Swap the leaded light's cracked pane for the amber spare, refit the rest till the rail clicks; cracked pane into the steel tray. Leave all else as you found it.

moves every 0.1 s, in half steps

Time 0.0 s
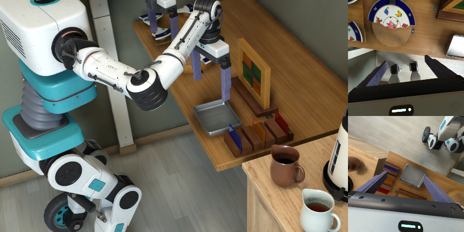C539 R508737570500600500443500582128e467690511 L471741659500600500558500418128e414687706

hold
B505500500
B518500500
B533500500
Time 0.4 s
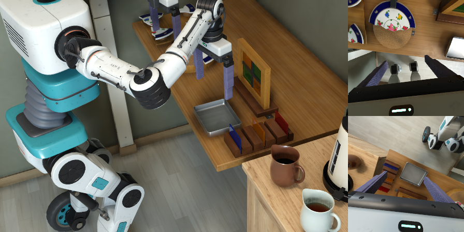C539 R510736572500600500443500582128e470690513 L473741660501600500557500418128e416687708

B540500500
B535500500
B521500499
hold
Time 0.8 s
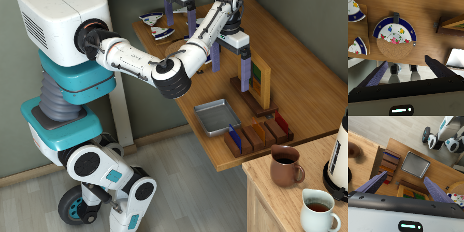C539 R523737581500600500443500582128e482690521 L486742669500600500558500418128e428687716

hold
hold
hold
hold
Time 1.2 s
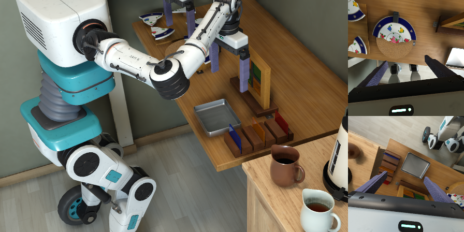C539 R522737580500600500443500582128e481690521 L485742668500600500557500418128e428687716

hold
R513486523500488500460 L485500521
R528472549500472500460 L472500539
R535466564500454500460e537440554 L466500550
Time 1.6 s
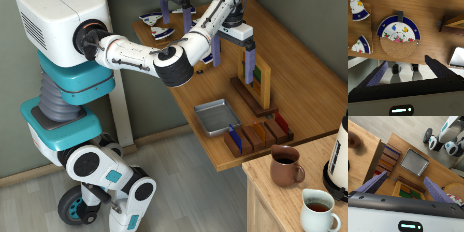C539 R526733587500600500431500572128e484683525 L481741674500600500557500418128e425687721

R537466566500438500500e537448560 L468500544
R539470568500432498460e533448566 L481500525
R542472572502432498460e530450571 L494500508
R544480572502430500460
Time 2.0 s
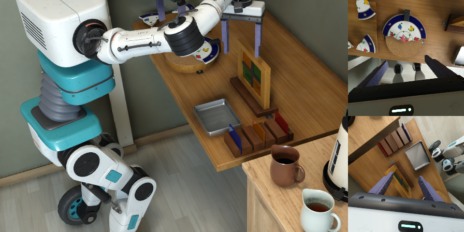C539 R535726603499600500404499529085e492671540 L478741679500600500557500418128e421688727

R544488572502430500500
R542504572502432498500
R537522566502434498500
R528546547500448498500e518508545
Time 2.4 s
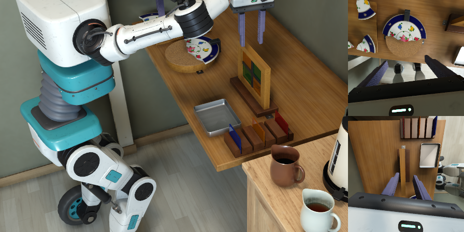C539 R544729618499600500402499478048e499669557 L478741679500600500557500418128e421688726

R517564525500466498500e513516521
R506568510502482498500e508522500
R502560502
R500536498
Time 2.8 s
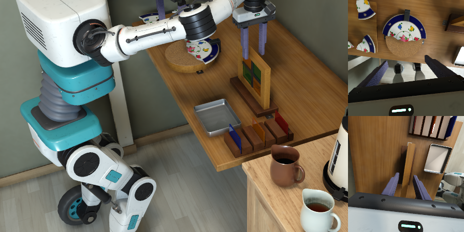C539 R546742620500600500406500467048e501673559 L478741679500600500557500418128e421688726

R500512500
hold
R500498500
hold
hold
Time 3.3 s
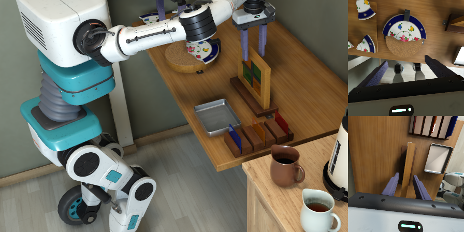C539 R546743620500600500406500467048e501673559 L478741679500600500557500418128e421688726

R500508498
R498516496498502500500
R498512496
R500504498500500500500
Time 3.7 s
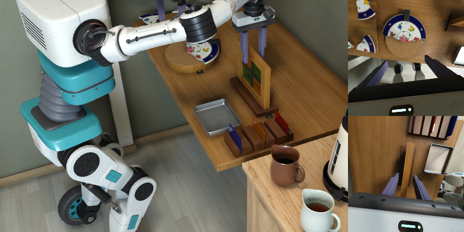C539 R545745619500600500405500468048e502674559 L478741679500600500557500418128e421688726

R500500500
hold
R500500500500500500460
R500500500500500500460
R500500500500500500460
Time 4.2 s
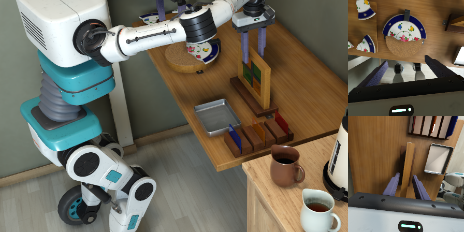C539 R545745619500600500405500468045e502674558 L478741679500600500557500418128e421688726

R500500500500500500460
R500500500500500500477
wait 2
R498492498
R498484498
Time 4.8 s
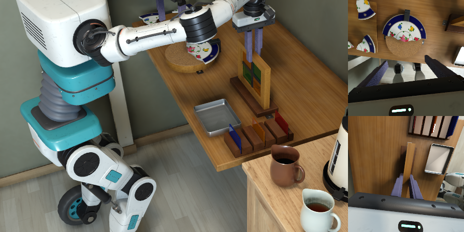C539 R546745619500600500405500468019e502674558 L478742679500600500557500418128e421688726

R498474500
R498470500
R500476500
R502478500
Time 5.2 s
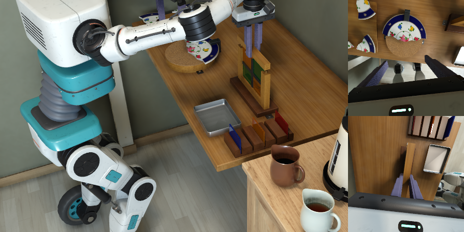C539 R545740619500600500405500468019e501673559 L478741679500600500557500418128e421688726

R500486500
hold
hold
R531506514
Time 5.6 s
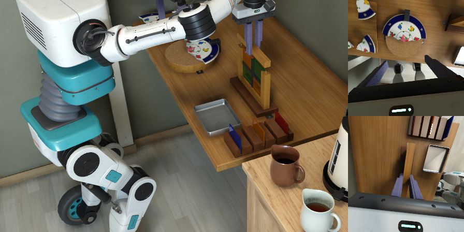C539 R545738619500600500405500468019e501672559 L478741679500600500557500418128e421688726

R563516527e517506565
R580544532e520520581
R582572530e520542585
R567594525e518556577
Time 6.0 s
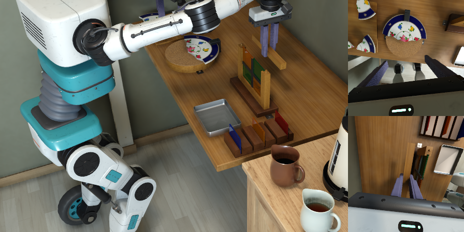C539 R559744625499600500405499468019e505677576 L478741679500600500557500418128e421688726

R551608519
R535616514
R522616509
R512600503
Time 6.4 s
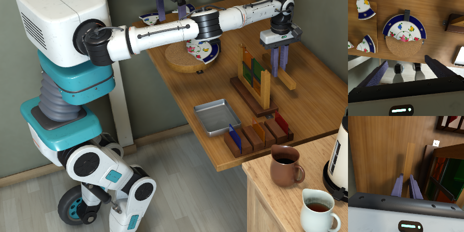C539 R569772629499600500405499468019e507693588 L478741679500600500557500418128e421688726

R506578500
R502554500
R500536500
R500516500
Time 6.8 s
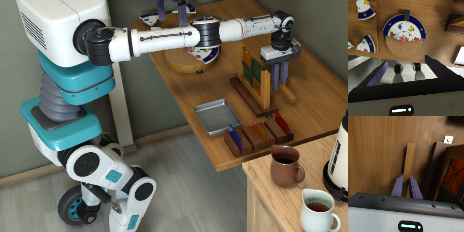C539 R570784629500600500405500468019e507701591 L478741679500600500557500418128e421688726

hold
R500510500
hold
R502502500
hold
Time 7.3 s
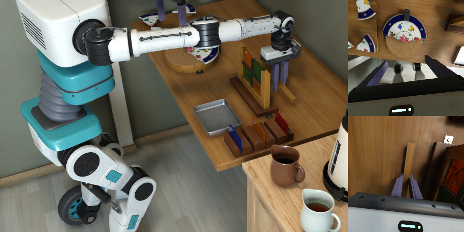C539 R570784629500600500405500468019e507701591 L478741679500600500557500418128e421688726

hold
hold
R500500500
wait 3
R500500500500500500515
hold
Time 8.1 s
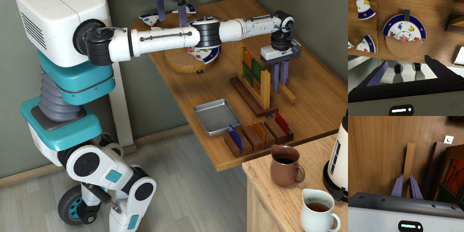C539 R570784629500600500405500468019e507701591 L478741679500600500557500418128e421688726

hold
hold
hold
R500484500
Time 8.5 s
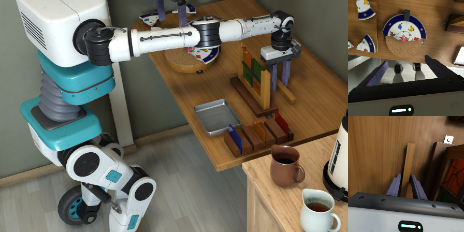C539 R570784629500600500405500468034e507701591 L478741679500600500557500418128e421688726

R500456500
R498424496
R494400494
R485390487e498434462
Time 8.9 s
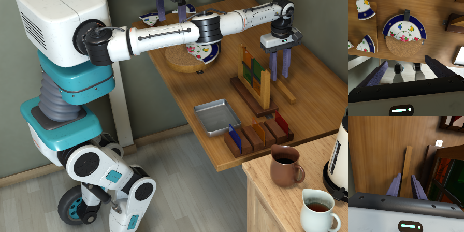C539 R569769628500600500405500468034e508692586 L478741679500600500557500418128e421688726

R475390477e496430452
R464396468
R454404458
R445420449
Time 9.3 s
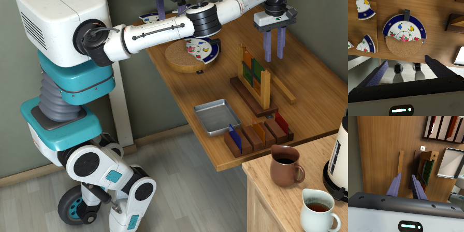C539 R562745622501600500405501468034e505678571 L478741679500600500557500418128e421688726

R437442441
R443476447
R458512462e485504445
R477544479e492512468
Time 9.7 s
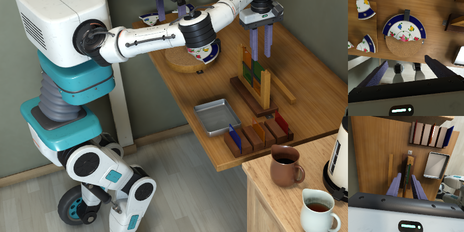C539 R551738611501600500405501468034e501676554 L478741679500600500557500418128e421688726

R492568492e501520488
R498558498
R500526500
hold
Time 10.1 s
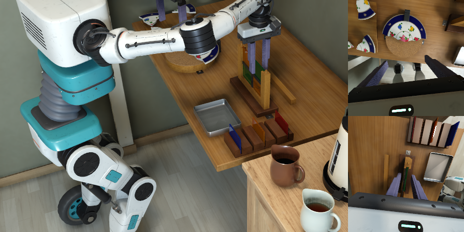C539 R549750610500600500405500468034e501679552 L478741679500600500557500418128e421688726

hold
hold
hold
R502498502
hold
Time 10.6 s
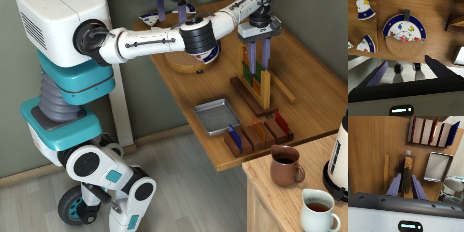C539 R549749610500600500405500468034e501679552 L478741679500600500557500418128e421688726

hold
hold
R500500500500500500466
hold
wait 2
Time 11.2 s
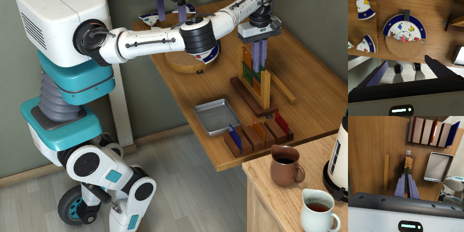C539 R549749610500600500405500468003e501679552 L478741679500600500557500418128e421688726

hold
hold
R500484500
R500454500
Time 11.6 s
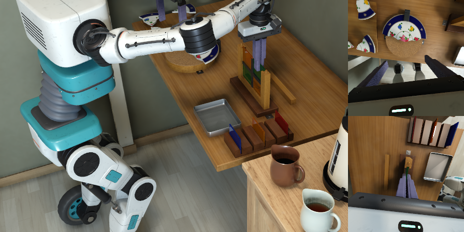C539 R549747610500600500405500468003e501679552 L478741679500600500557500418128e421688726

R500430500
R500418500
R499424488e492472502
R502446466e487482485
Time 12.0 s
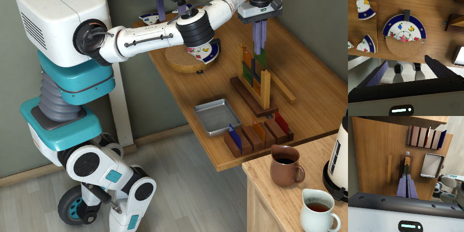C539 R549730608500600500405500467003e500674553 L478741679500600500557500418128e421688726

R507478434e484500461
R509510401
R510534385
R510552383
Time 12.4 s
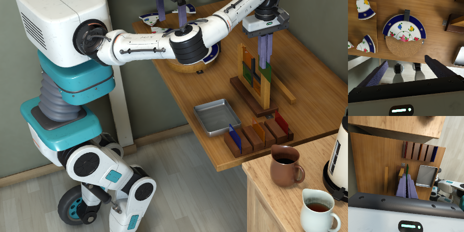C539 R551734586500600500405500468003e495678540 L478741679500600500557500418128e421688726

R509566393
R509580401
R506584422
R504578452
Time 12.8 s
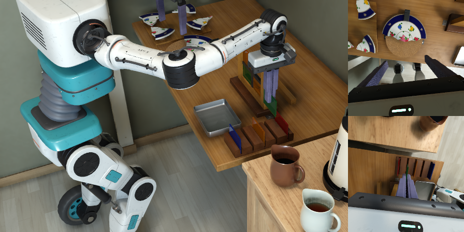C539 R552751567500600500405500468003e489688528 L478741679500600500557500418128e421688726

R503556478
R502524492500498500500
hold
hold
hold
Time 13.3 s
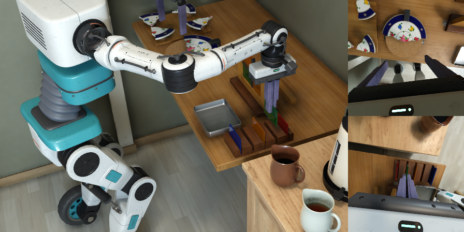C539 R553756565500600500406500467003e488691527 L478741679500600500557500418128e421688726

hold
R498536502500502500500
R498570502
R500566498
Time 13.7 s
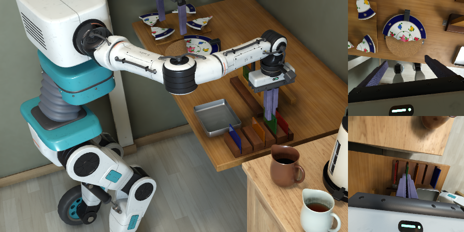C539 R552766565499600500405499468003e488692527 L478741679500600500557500418128e421688726

R502542500
R500532500
R500530500
R500518500
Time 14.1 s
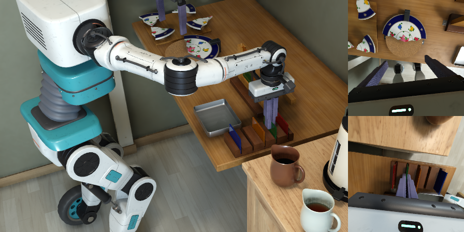C539 R552773565500600500405500468003e488693527 L478741679500600500557500418128e421688726

hold
R500502500
hold
R500502500500500500525
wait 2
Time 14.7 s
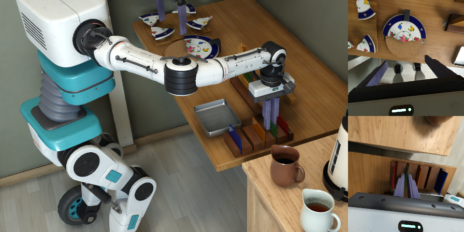C539 R552773565500600500405500468021e489694528 L478741679500600500557500418128e421688726

hold
hold
hold
R500494500
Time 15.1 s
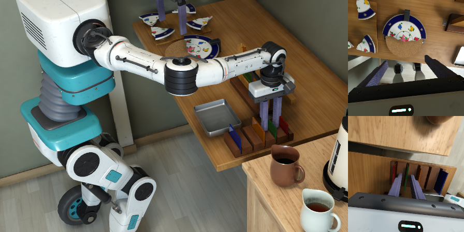C539 R552773565500600500405500468028e489694528 L478741679500600500557500418128e421688726

R500466500
R500434502
R499408516
R498396532
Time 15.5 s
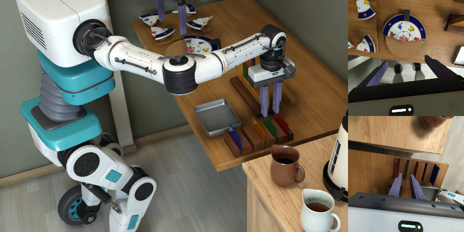C539 R552757567500600500405500468028e488692527 L478741679500600500557500418128e421688726

R495402558e519462529
R494416580e526454543
R493432596
R491448607
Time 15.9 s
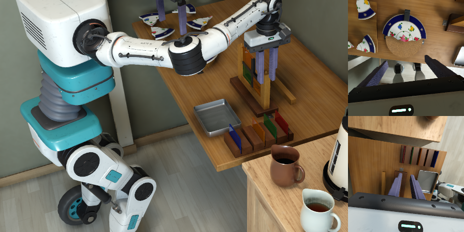C539 R551740586500600500405500468028e493683536 L478742679500600500557500418128e421688726

R490468615
R490488613
R492512588e521484555
R495536560e514498535
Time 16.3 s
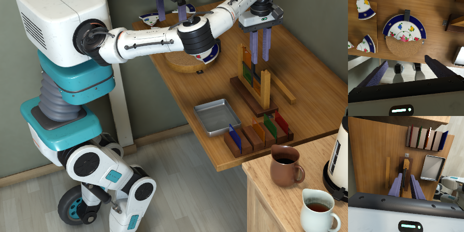C539 R549739608500600499405500468028e500678550 L478741679500600500557500418128e421688726

R497564530e511516515
R500586508e506526498
R502586498
R500570498
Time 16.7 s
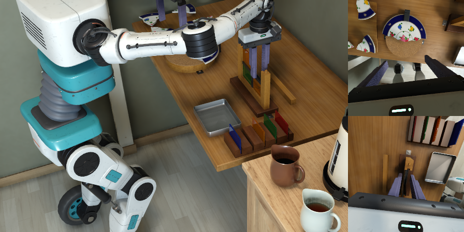C539 R549756610500600500405500468028e502682552 L478741679500600500557500418128e421688726

R498540500
R500512500
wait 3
R500500500500500500472
hold
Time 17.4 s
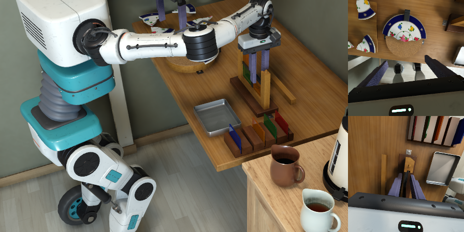C539 R549760610500600500405500468028e502684552 L478741679500600500557500418128e421688726

hold
hold
hold
hold
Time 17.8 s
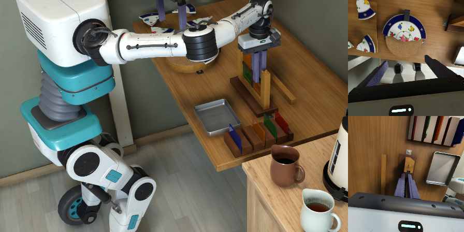C539 R549760610500600500405500468009e502684552 L478741679500600500557500418128e421688726

R500494500
R500464500
R502432500
R500414500e494468504
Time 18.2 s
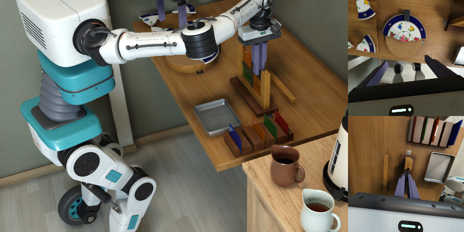C539 R549750610500600500405500468009e502682552 L478741679500600500557500418128e421688726

R496416502e494468506
R482442509e494478502
R465474518e496488498
R439506529e496498490
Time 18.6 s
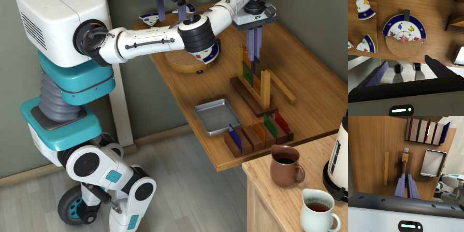C539 R543739613500600500405500468009e500677552 L478741679500600500557500418128e421688726

R418532540e498504490
R414554542e502512496
R420570540e504514500
R430582534e508518510
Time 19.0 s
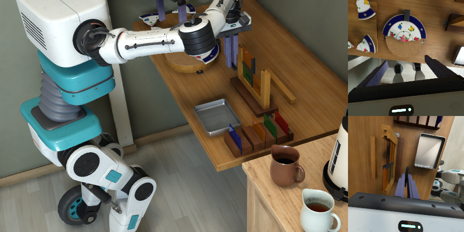C539 R525752622500600500405500468009e500679551 L478741679500600500557500418128e421688726

R441590529e511522513
R455600524e513528517
R467602518e513530519
R480588509
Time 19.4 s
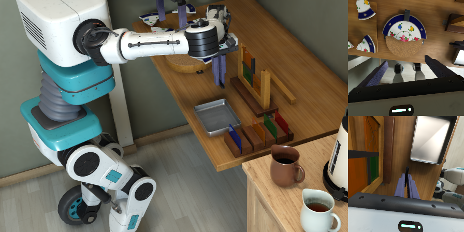C539 R516774627500600499405499468009e503685555 L478741679500600500557500418128e421688726

R490568504
R498548500
R500532500
R500516500
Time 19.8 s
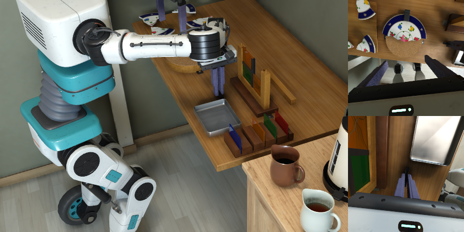C539 R515784627500600500405500468009e505689558 L478741679500600500557500418128e421688726

hold
hold
R500502500500500500517
hold
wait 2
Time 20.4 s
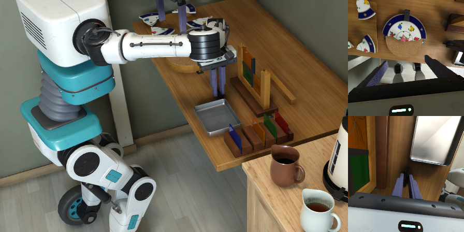C539 R515784627500600500405500468026e505689558 L478741679500600500557500418128e421688726

hold
hold
R500490500
R500474500
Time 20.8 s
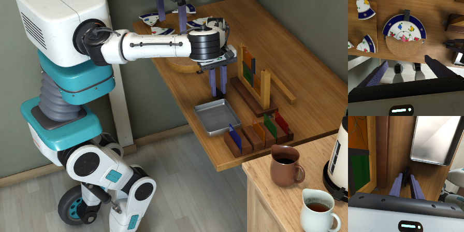C539 R515783627500600500405500468026e505689557 L478741679500600500557500418128e421688726

R502448498
R508420496e489466483
R518402491
R527398487
